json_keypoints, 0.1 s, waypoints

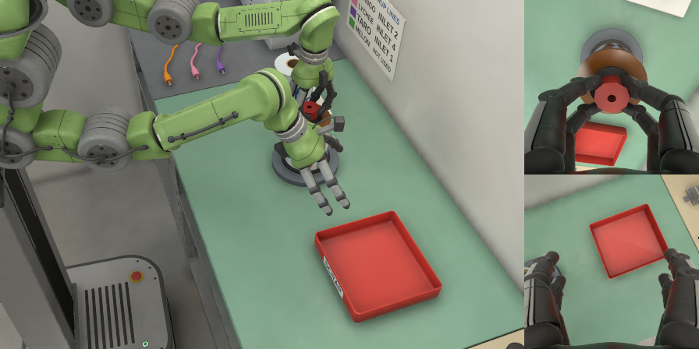R 608 -331 236, 53 -13 -84, -25 -97 0, 126, tips 18 -74 147, 18 74 147, -18 74 147, -18 -74 147. L 643 -68 181, 0 0 -100, 95 30 0, 22, tips 19 19 146, 18 -20 145, -18 -17 145, -18 18 145. Base. Camera 271 -1090 1128, 17 66 -73, 97 -24 0
{"right": {"points": [543.7, -315.4, 336.4, 625.7, -260.6, 236.3, 589.8, -402.2, 235.9], "thumb": [18.4, -73.9, 146.7], "index": [18.4, 73.7, 146.7], "middle": [-18.4, 73.7, 146.7], "ring": [-18.4, -73.7, 146.7]}, "left": {"points": [643.1, -67.9, 301.1, 663.4, -61.5, 181.1, 623.0, -74.2, 181.1], "thumb": [19.1, 18.7, 145.5], "index": [18.4, -19.6, 145.3], "middle": [-18.4, -16.9, 144.8], "ring": [-18.4, 18.3, 145.2]}, "base": [0.0, 0.0, 0.000]}

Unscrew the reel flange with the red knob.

{"right": {"points": [542.8, -315.6, 336.7, 625.3, -260.5, 237.2, 588.6, -401.9, 235.8], "thumb": [18.4, -73.8, 146.7], "index": [18.4, 73.6, 146.7], "middle": [-18.4, 73.6, 146.7], "ring": [-18.4, -73.6, 146.7]}, "left": {"points": [642.1, -66.1, 303.7, 649.5, -54.8, 183.7, 634.3, -78.5, 183.8], "thumb": [18.2, -1.3, 136.5], "index": [18.4, 9.8, 131.8], "middle": [-18.4, 8.6, 132.2], "ring": [-18.4, -10.4, 131.1]}, "base": [0.4, -0.1, 0.000]}
